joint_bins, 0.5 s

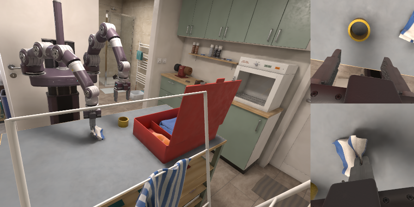R joints -26 66 8 62 0 43 39, 532 38 918, 1 0 -100, -23 -97 0, 3. L joints 11 28 19 96 0 37 -10, 458 262 1045, -1 -1 -100, 1 -100 1, 80. Torso joints 819. Base. Camera 1373 -227 1462, -70 61 -38, 61 78 13

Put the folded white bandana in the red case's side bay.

127 126 127 128 129 131 128 0 128 128 128 128 128 128 128 218 128 128 128 128
